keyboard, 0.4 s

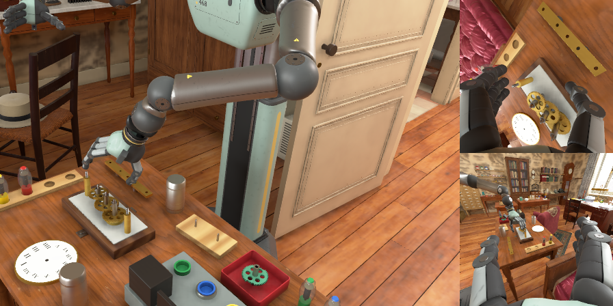R -535 434 1332, 35 7 -93, -93 -8 -35, 126, tips 0 -75 145, 23 74 147, 0 74 147, -23 74 147. L -242 678 973, -46 85 26, 88 48 -2, 97, tips 0 60 146, 23 -56 147, 0 -55 147, -23 -56 147. Base. Camera 791, 5 52 85, 99 -10 0

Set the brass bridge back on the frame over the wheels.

L> d8 f12 w35 k21 e39 j1 x25 thumb 0 -8 -1 index 0 13 0 middle 0 13 0 ring 0 14 0
